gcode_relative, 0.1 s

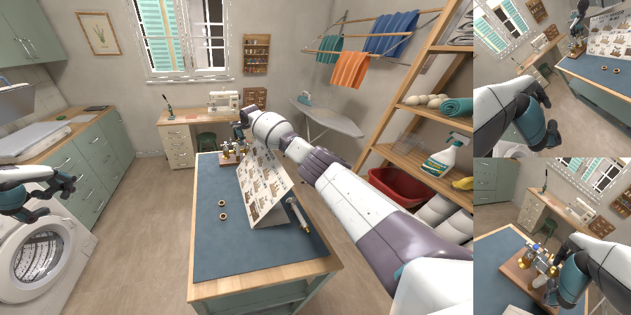R 982 -190 188, -1 -1 -100, 99 14 -1, 20, tips 24 29 133, 25 85 134, 8 54 90. L 483 420 344, -1 0 -100, -95 30 1, 17, tips 24 -32 133, 25 -85 135, 8 -54 93. Base. Camera 125 -18 706, 79 -15 -59, -18 -98 0

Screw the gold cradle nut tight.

T1 G91 G1 X0.2 Y0.1 Z0.3 A0.0 B0.2 C6.7 S18.4
T1 M100 (thumb) 0.3 2.2 -0.1
T1 M100 (index) 0.7 -3.5 0.6
T2 G91 G1 X0.0 Y0.0 Z0.0 A0.0 B0.0 C0.0 S17.3
